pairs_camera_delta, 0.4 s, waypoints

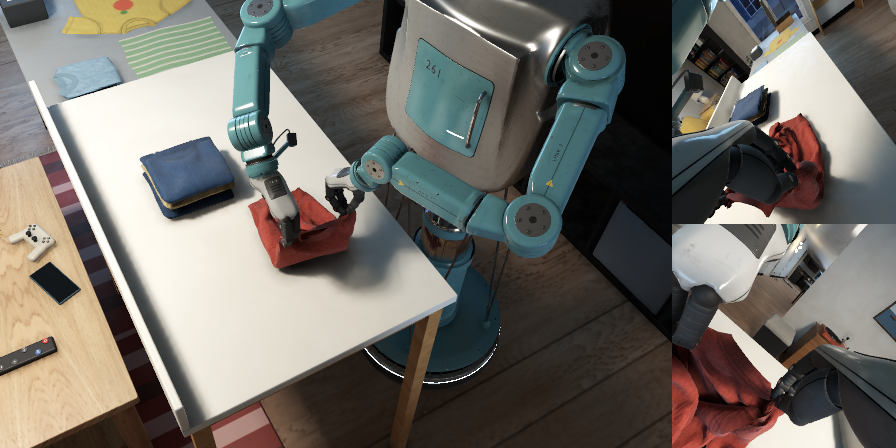R -99 21 1348, 2 71 70, 45 62 -64, 0, tips 13 49 120, 22 54 125, 4 57 125. L 24 -31 1397, 6 69 72, 82 38 -43, 0, tips 17 -43 122, 22 -56 125, 5 -50 122. Base. Camera 1171, 3 -65 -76

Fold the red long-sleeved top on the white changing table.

R: position x=-13 y=-24 z=+6 rotation rx=-1.7 ry=-0.5 rz=-2.0 thumb thumb_x=+6 thumb_y=+27 thumb_z=-16 index index_x=-2 index_y=-23 index_z=-12 middle middle_x=+0 middle_y=-13 middle_z=-7 | L: position x=-12 y=-25 z=+5 rotation rx=-0.8 ry=+4.8 rz=+3.8 thumb thumb_x=+4 thumb_y=-32 thumb_z=-18 index index_x=-3 index_y=+24 index_z=-12 middle middle_x=-1 middle_y=+7 middle_z=-4 | base forward=+0 left=+0 turn_left=+0.0
